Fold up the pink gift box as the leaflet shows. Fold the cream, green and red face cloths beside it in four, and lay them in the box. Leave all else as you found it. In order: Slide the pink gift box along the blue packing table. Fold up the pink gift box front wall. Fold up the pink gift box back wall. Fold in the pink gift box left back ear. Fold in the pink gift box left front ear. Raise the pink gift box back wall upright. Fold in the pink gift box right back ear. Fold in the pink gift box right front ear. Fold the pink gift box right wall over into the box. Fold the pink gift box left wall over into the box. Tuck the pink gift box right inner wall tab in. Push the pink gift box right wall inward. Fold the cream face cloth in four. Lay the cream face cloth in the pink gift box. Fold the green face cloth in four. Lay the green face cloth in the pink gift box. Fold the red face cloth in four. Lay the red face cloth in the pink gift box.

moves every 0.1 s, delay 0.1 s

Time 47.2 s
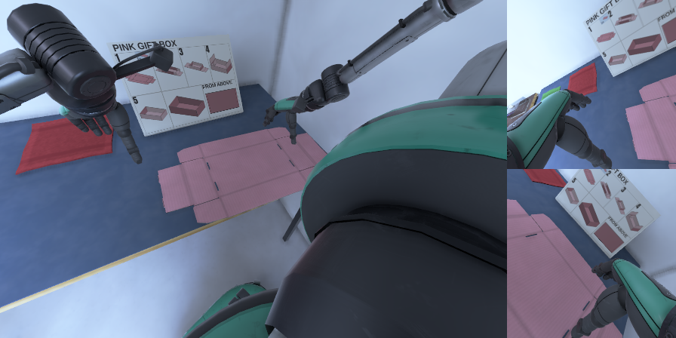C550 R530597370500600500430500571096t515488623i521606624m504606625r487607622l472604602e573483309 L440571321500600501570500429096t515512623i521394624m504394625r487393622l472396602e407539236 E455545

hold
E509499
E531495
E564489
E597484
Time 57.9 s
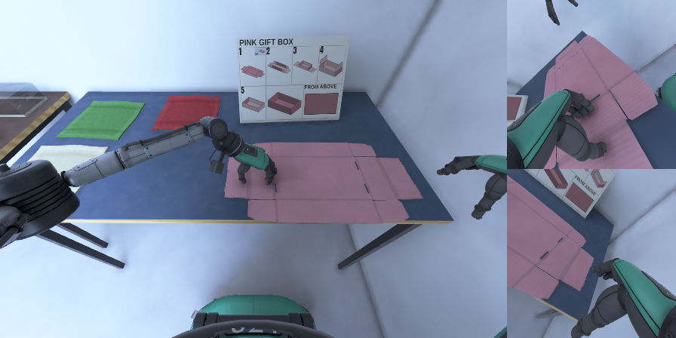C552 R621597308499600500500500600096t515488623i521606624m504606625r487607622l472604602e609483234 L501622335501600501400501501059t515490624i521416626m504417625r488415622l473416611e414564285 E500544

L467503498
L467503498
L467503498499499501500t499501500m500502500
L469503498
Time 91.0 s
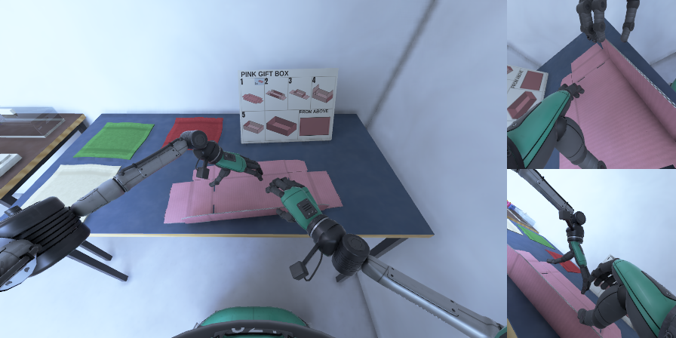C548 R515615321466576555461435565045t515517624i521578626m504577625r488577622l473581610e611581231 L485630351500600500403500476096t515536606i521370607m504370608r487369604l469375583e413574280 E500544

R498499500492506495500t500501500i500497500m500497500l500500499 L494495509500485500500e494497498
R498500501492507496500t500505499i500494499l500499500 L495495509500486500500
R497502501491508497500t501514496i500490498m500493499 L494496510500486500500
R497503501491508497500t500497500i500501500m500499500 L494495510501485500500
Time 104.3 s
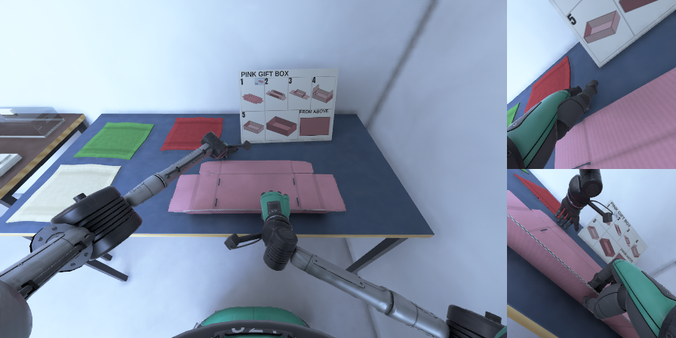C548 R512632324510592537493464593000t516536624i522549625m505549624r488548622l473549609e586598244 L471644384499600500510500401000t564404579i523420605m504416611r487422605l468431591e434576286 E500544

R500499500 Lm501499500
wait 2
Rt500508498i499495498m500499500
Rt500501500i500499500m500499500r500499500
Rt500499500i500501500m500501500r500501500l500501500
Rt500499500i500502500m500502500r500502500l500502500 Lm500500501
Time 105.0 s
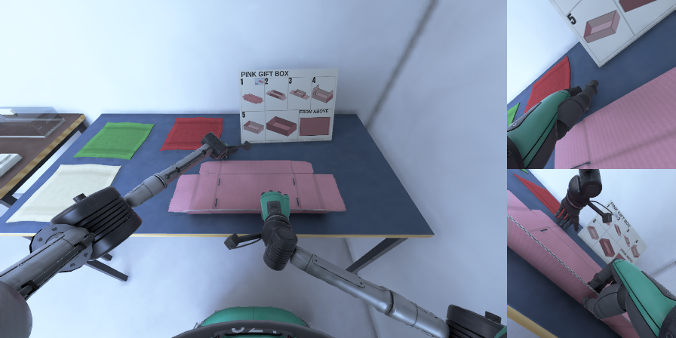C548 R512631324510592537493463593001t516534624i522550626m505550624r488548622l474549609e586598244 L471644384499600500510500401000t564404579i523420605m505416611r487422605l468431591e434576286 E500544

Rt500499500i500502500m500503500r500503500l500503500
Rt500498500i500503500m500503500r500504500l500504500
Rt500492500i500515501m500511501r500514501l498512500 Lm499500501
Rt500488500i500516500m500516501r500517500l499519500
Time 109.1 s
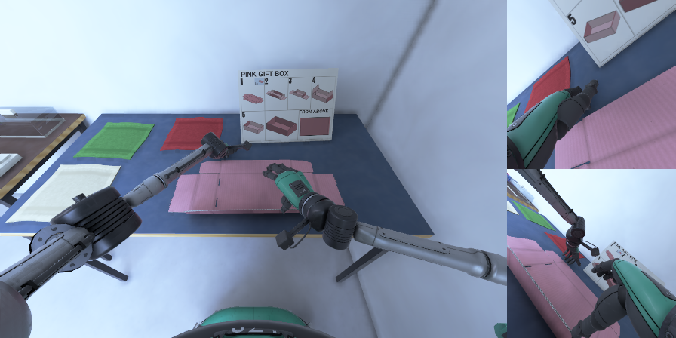C548 R515613328476585546458448574096t515488623i521605624m504606625r487607622l472601604e614569253 L471644384499600500510500401000t564404579i523420605m505416611r487422605l468431591e434576286 E500544

R503499505504486505500
R503499504504486505500e505493496
R503500504504486505500e503497496
R502500505504486505500 Lm500499501
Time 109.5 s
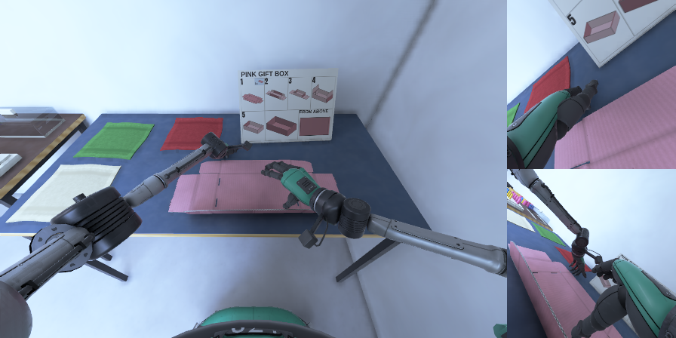C548 R516612330459580544447439559096t515488623i521606624m504606625r487607622l472601604e617565250 L471644384499600500510500401000t564404579i523420605m504416611r487422605l468431591e434576286 E500544

R502500505504486504500
R502501504504486504500
R503501504503486504500
R504501505503486504500 Lm501499501
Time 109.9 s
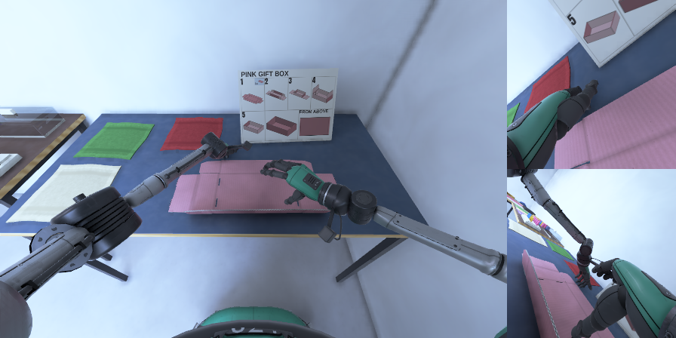C548 R516613332445574539440433544096t515488623i521606624m504606625r487607622l472601604e613576244 L471644384499600500510500401000t564404579i523420605m504416611r487422605l468431591e434576286 E500544

R502500507502487501500
R500500507500488497500
R499500509498488493500
R499501509497489492500
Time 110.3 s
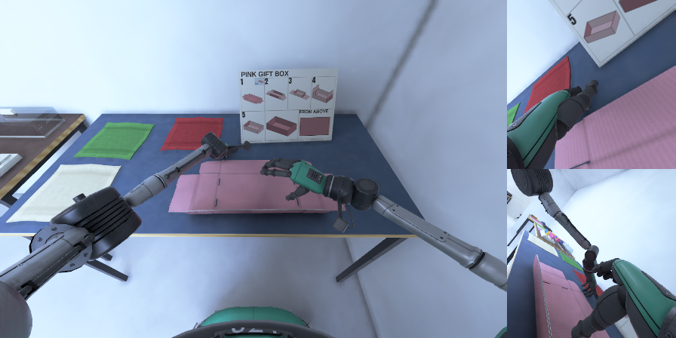C548 R517613334440574529432433531096t515488623i521606624m504606625r487607622l472601604e610577250 L471644384499600500510500401000t564404579i523420605m505416611r487422605l468431591e434576286 E500544

R500501509497489492500
R500501508497489492500 Lm500499501
R499501508497488491500
R499501509498488491500
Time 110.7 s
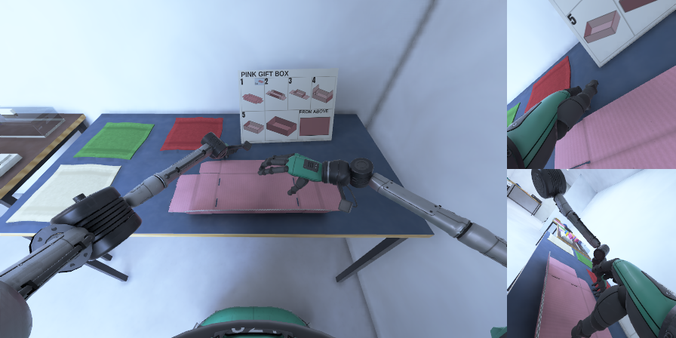C548 R517614337444581517422442522096t515488623i521606624m504606625r487607622l472601604e608574258 L471644384499600500510500401000t564404579i523420605m505416611r487422605l468431591e434576286 E500544

R499501509498488492500 Lm499499501
R499501508497489492500
R498506506498492489500
R497514504499495486500
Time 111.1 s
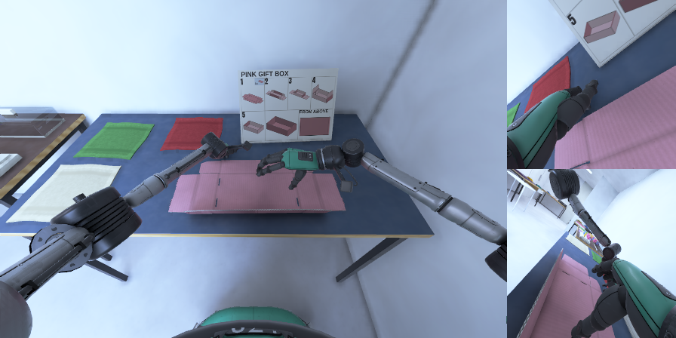C548 R517615340455589504411454508096t515488623i521606624m504606625r487607622l472602604e602571270 L471644384499600500510500401000t564404579i523420605m504416611r487422605l468431591e434576286 E500544

R496518502499496485500
R497519502499497484500
R497519502500497484500
R497519502500497484500
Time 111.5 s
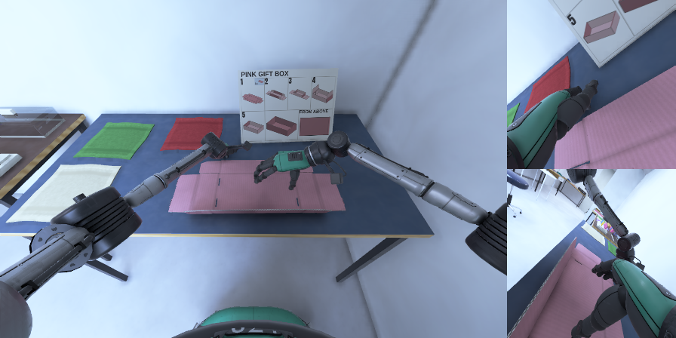C548 R516623341476597500403476504096t515488623i521606624m504606625r487607622l472602604e597569276 L471644384499600500510500401000t564404579i523420605m504416611r487422605l468431591e434576286 E500544

R496520502500497484500 Lm501499500
R496519502499497484500
R497513502500498489500
R499505501 Lm500499501
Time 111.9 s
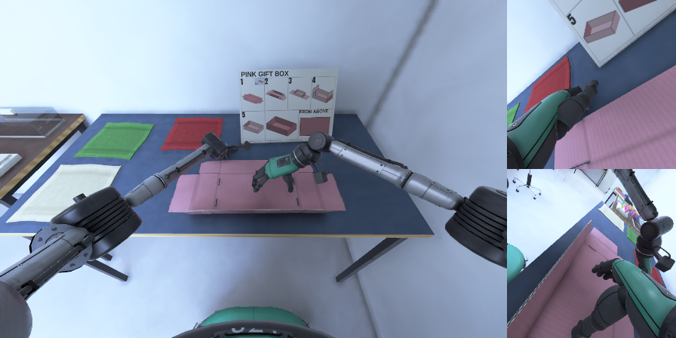C548 R516631342496600499400496499096t515488623i521606624m504606625r487607622l472602604e592568281 L471644384499600500510500401000t564404579i523420605m505416611r487422605l468431591e434577286 E500544

hold
hold
hold
Rt502502501i500498501m500502500r500503499l500502499
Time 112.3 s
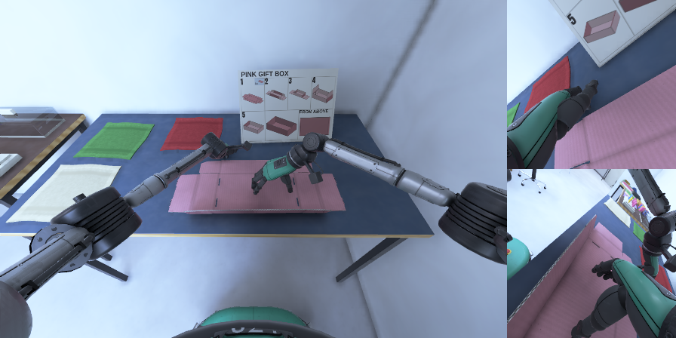C548 R516632342500600500400500499096t515488623i521606624m504606625r487607622l472602603e591568282 L471644384499600500510500401000t564404579i523420605m505416611r487422605l468431591e434576286 E500544

Rt501493498i502507497m500508498r499508497l498502499
Rt502487495i502503499m500508498r498508497l497502499
Rt502486494i502503499m500508498r498507497l497502499
Rt501489495i501503499m500508498r498507497l498502499
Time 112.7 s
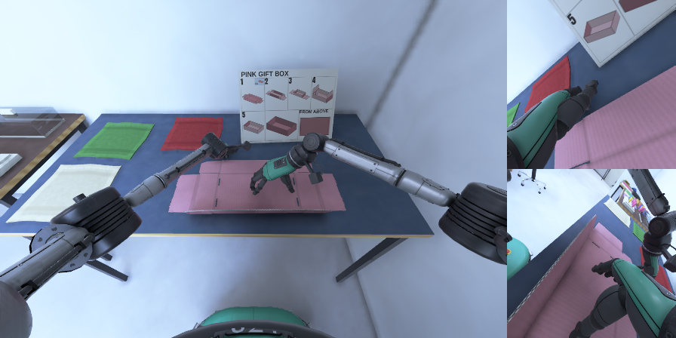C548 R516632342500600500400500499096t517479620i522607624m504614624r486614619l470604603e591568282 L471644384499600500510500401000t564404579i523420605m505416611r487422605l468431591e434576286 E500544

Rt500493496m500508497r499507496
Ri500503499m500508497r499507496l499502499
Rt500494497i500503499m500508497r500507496l499502499
Rt500497498i500503499m500508497r500507496l499502499
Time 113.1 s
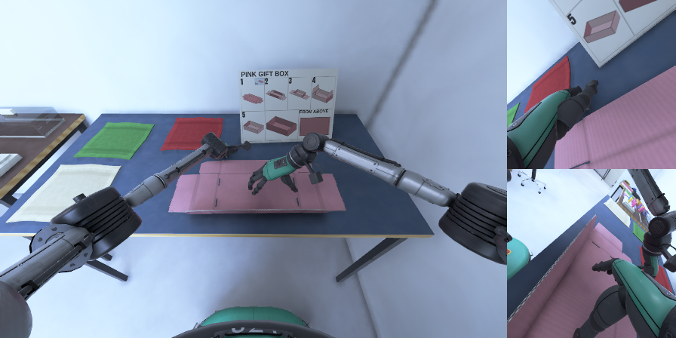C548 R516632342500600500400500499096t518472616i523611622m504625620r484624614l468607601e591568282 L471644384499600500510500401000t564404579i523420605m505416611r487422605l468431591e434576286 E500544

Ri501503498m500507496r500507496l499502498 Lm499500501
Ri501503499m500507496r499507495
Rm500507496r499507495l499502498
Rm500506497r499506495l499502499
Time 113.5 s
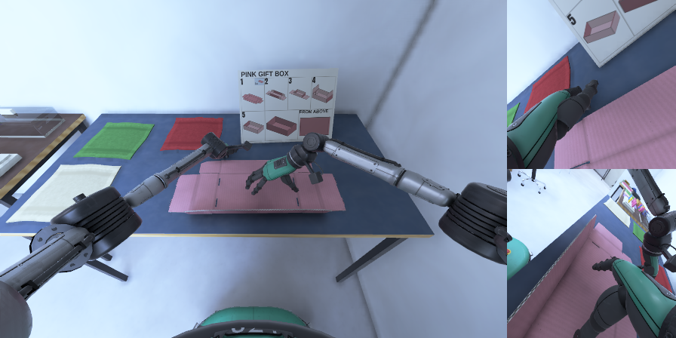C548 R516632342500600500400500499096t517469614i524614621m504635615r484634608l468606601e591568282 L471644384499600500510500401000t564404579i523420605m504416611r487422605l468431591e434576286 E500544

Ri499504498m500502499r499506495l501503498
Ri500503498m500504498l500502498
Ri500503498r500503497l499502498 Lm501499502
Ri501503498m500504498
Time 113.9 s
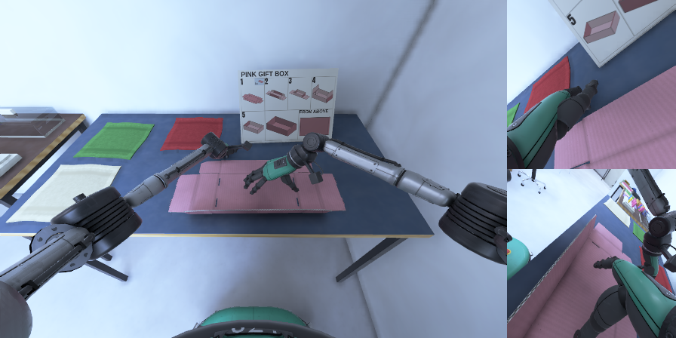C548 R516632342500600500400500499096t517469614i524618619m504640613r483640603l468607601e591568282 L471644384499600500510500401000t564404579i523420605m504416611r487422605l468431591e434576286 E500544

Ri501505497m500503498l499502499
Ri500505497m500503498 L500501500m500499501
Ri500505497m500503498
Ri500505497l499502498
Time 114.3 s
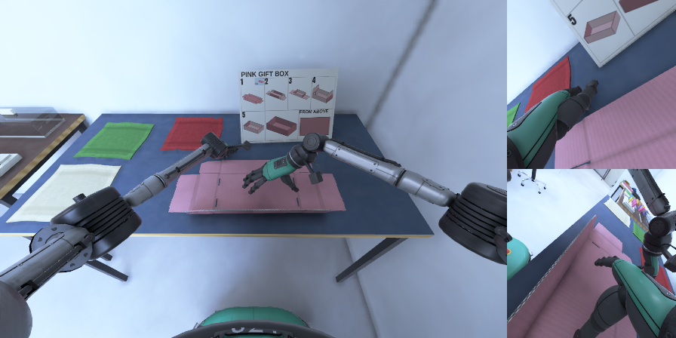C548 R516632342500600500400500499096t517469614i524624615m504644610r483640602l467608600e591568282 L471643385499600500510500401000t564404579i523420605m505416612r487422605l468431591e434576286 E500544

Ri501504497m500502498l499502498
Rm500502498
Ri500503498l499504497 Lm500499500
Ri500505496m500501500l499505496
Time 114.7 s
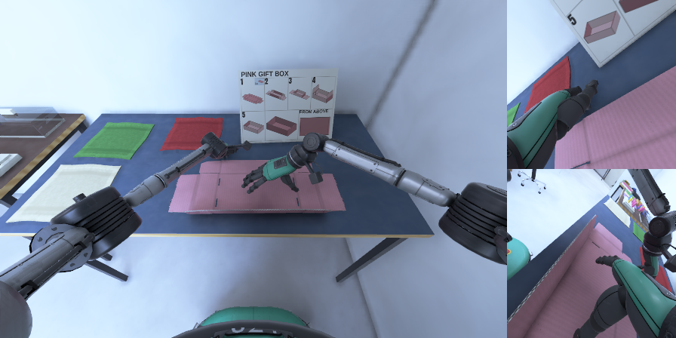C548 R516632342500600500400500499096t517469614i525628612m504646608r483640602l466611597e591568282 L471643384499600500510500401000t564404579i523420605m505416611r487422605l468431591e434576286 E500544

Lm500498500
R500501500499500500500i500503498m500501500l499503497
R500505500497500499500i500503498m500501499l499503497 L503500500500501500500
R500509501495500498500l498504496 L506500500500502500500
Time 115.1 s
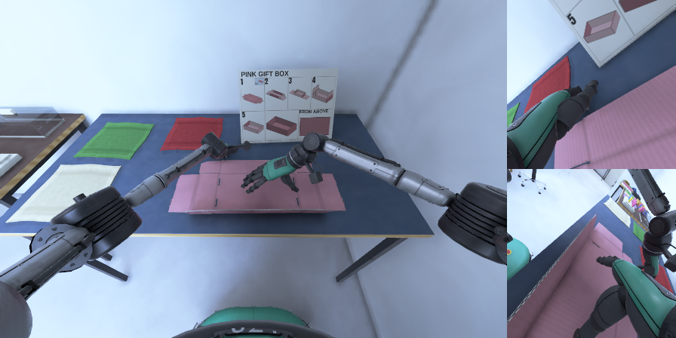C548 R516633342500600498400500499096t517469614i525632609m504648608r483640602l465616593e590568282 L471644384499600500510500400000t564404579i523420605m505415611r487422605l468431591e434576286 E500544

R499511501494500498500i500503498l498504496e488500507 L508500500500503500500
R500511501494500498500l498504496e488500507 L508499500500503500500m500500501
R500511500494500499500e487501506 L508499500500503499500
R500511500494500499500i501502498e487503505 L507499500500503499500
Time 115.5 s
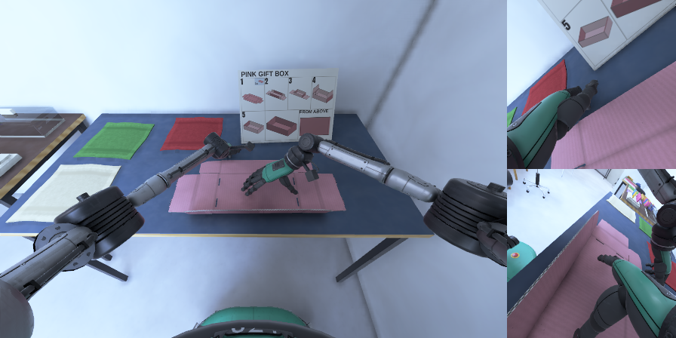C548 R516638342503599489400503499096t517469614i525634607m504648607r483640602l463621588e585568285 L475644384500600500506500400000t564404579i523420605m505415611r487422605l468431591e436576287 E500544

R500510500i501502498 L506499499500503500500
R500509499499500499500i501502498 L505500499m500501500
R500507500i500503497 L503501499500502500500
R500507500i500503497 Lm500501499
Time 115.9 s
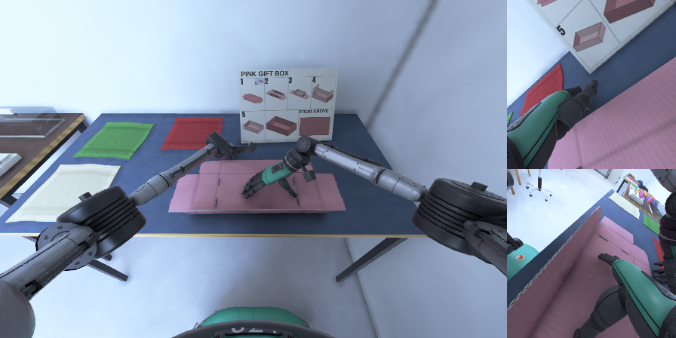C548 R516642342504599485400504499096t517469614i526637604m504648607r483640602l463622588e582570286 L477643384500600500502500400000t564404579i523420605m505416612r487422605l468431591e436576287 E500544

R500508500 L500502499
R500507500 L500502499500501500500
R500504500i500501499
Rt499500500
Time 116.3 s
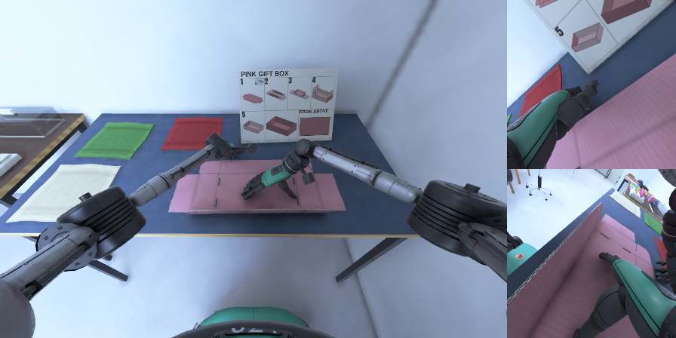C548 R516644342504599486400503499096t518469614i526639602m505649606r483640602l463622588e581571286 L477644384500600501501501400000t564404579i523420605m505416610r487422605l468431591e436577287 E500544

Rt497501500m499498502 Lm500500501
Rm499498503
Rt499501500m498498503
Rt503499500 L500501498
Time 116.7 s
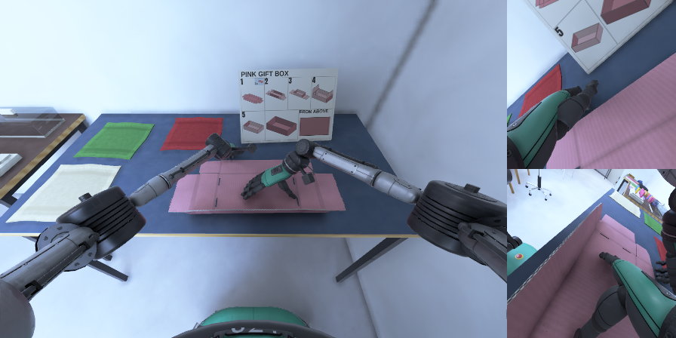C548 R516644342503599486400503499096t517469613i526640602m505649607r483640602l463622588e581571286 L477644384500600501501501400000t564404579i523420605m505416611r487422605l468431591e436577287 E500544

Rt504498500 L500502496
L500502495499500500500
L499502495
R500504499t504498498m500502497 L500502495m500501501
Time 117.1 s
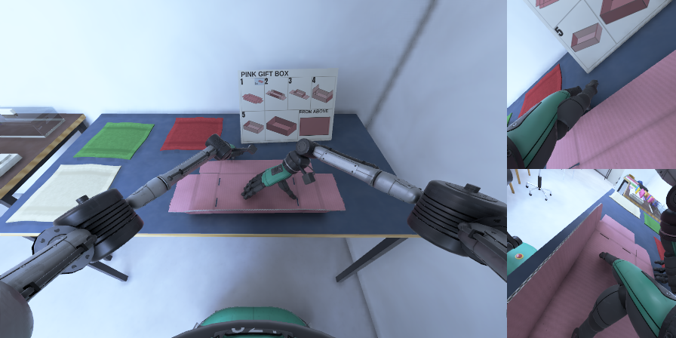C548 R516644342504599486400503498096t520470615i526640602m504649607r483640602l463622588e580570286 L477644382500600501501501400000t564404579i523420605m505415611r487422605l468431591e434578286 E500544

Rm499502497 L500502495
Rm499502497 L500502495
R500502499t501500501m499500500 L499502494
Rt502500500m498497503r500499502
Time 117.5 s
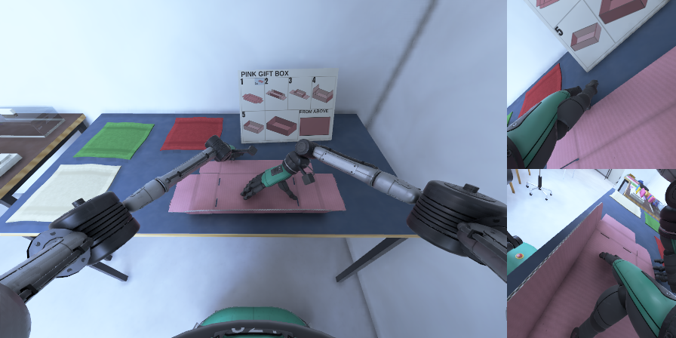C548 R516644342504599486400504498096t523468613i526640602m505651604r484641601l463622588e580571286 L477643381500600501501501400000t564404579i523420605m505414611r487422605l468431591e433578285 E500544

Rt500499500m498494506r499498503 Lm500503501
Rt496499499m500496504r499500500
Rt497500500m501495505 Lm501504501
Rr499502497
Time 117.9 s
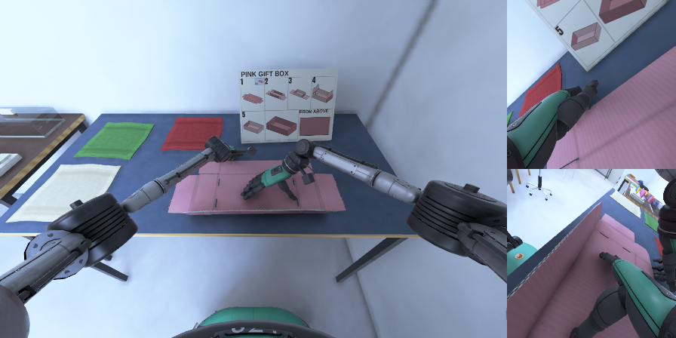C548 R516644342504599486400503498096t523468613i526640602m504650605r483641602l463622588e580571286 L477643380500600501501501400000t564404579i523420605m505414611r487422605l468431591e432579284 E500544

Rt499500501m502495505 L501500498m500504501
Rr500500499 L501498498m500504500
Rt496500500m500495505r500499501 L501495498
L501492498m500504499
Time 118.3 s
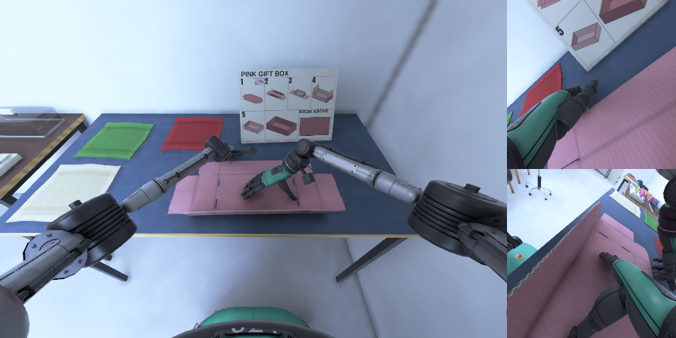C548 R516644342504599486400504499096t524471615i526640602m506649606r483641601l463622588e581570286 L477642380499600500501500400000t564404579i523420605m505415612r487422605l468431591e432579284 E500544

L500490498m500504499
Rt493499499m496499501 L499491499m500499500
Rt492501500m495499501 L500491499
Rm494499500 L501491498m500497500
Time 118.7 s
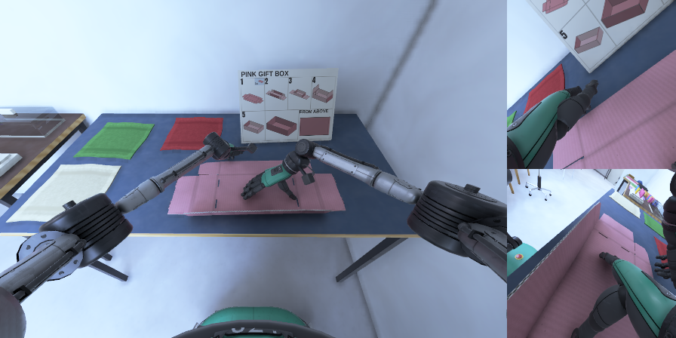C548 R516644342503599486400503499096t519468613i526640602m505649607r483641601l463622588e581571286 L477638379500600500501500400000t564404579i523420605m505418611r487422605l468431591e430578284 E500544

Rm494499500 L500491497
Rt499500500m496498501 L500492496e493497500
Rm498497503 L500492496
L500493496
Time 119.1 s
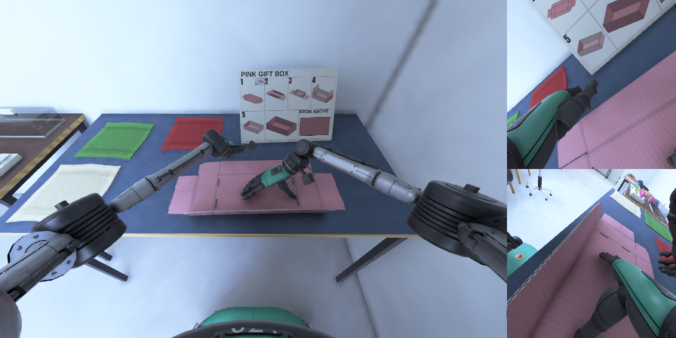C548 R516644342504599486400504498096t517468613i526640602m502649605r483641601l463622588e581571286 L477635377500600500501500400000t564404579i523420605m505416611r487422605l468431591e427578284 E500544

L500496497
hold
hold
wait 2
R501503499 L500500497
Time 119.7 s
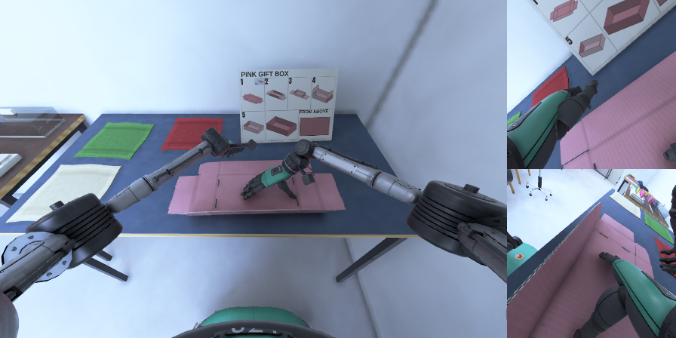C548 R516644342503599486400503498096t517468613i526640602m502649606r483641601l463622588e580571286 L477634376500600500501500400000t564404579i523420605m505416611r487422605l468431591e426578284 E500544

R501504497 L500501493
R501504496 L500502491
R502504494 L500501491
R502504488t494502501m506498502 L500501490
